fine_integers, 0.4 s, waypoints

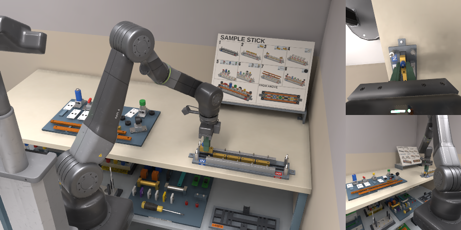R 428 -336 59, 0 1 -100, 100 -1 0, 13. Base. Camera -699 -518 933, 81 23 -54, 26 -96 -1
42795,-33613,5911,-22259,-22101,-39,1311,0,0,0

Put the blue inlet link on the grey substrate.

42801,-33649,3997,-22260,-22096,-37,5,-3,35,3
